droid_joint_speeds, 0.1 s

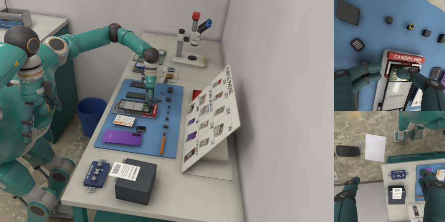R joints 142 95 -61 125 136 -112 -16, 304 -252 276, 0 0 -100, 0 100 0, 126, tips 0 -75 146, 12 74 147, -12 74 147. L joints 91 82 -58 106 -80 77 -33, 520 248 24, 7 -26 -96, 20 -94 26, 27, tips 0 21 127, 12 -23 131, -12 -23 131. Torso joints 361. Base. Camera 693 -777 782, -7 79 -60, 98 15 9

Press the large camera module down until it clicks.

[0.00, 0.01, 0.00, 0.01, 0.00, 0.00, -0.01, 0.00, 0.000, 0.000, 0.000, 0.000, 0.000, 0.000, 0.000, 0.000, 0.000, 0.01, 0.01, 0.00, 0.01, 0.01, 0.01, 0.00, 0.67, 0.000, 0.010, -0.007, 0.000, 0.000, 0.000, 0.000, 0.000, 0.000, 0.000, 0.000, 0.000, 0.00]
